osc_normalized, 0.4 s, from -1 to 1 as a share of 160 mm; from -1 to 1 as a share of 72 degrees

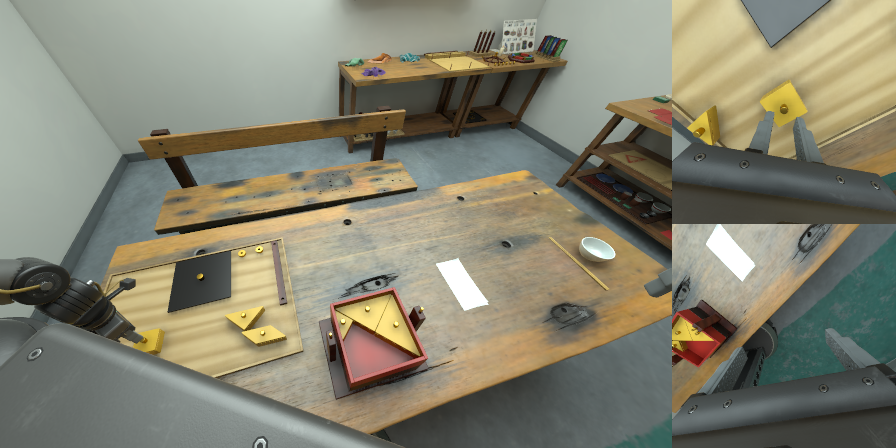R 433 -461 1209, 0 0 -100, 0 -100 0, 110. L 190 612 860, 0 0 -100, -26 -97 0, 28. Base. Head 16 48. Camera 126 22 1553, 64 18 -74, 27 -96 0

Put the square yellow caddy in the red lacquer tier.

[0.000, 0.000, 0.000, 0.000, 0.000, 0.000, -1.00, 0.006, 0.004, -0.164, 0.000, 0.000, 0.000, 0.48, 0.000, 0.000, 0.000, 0.000, 0.000]
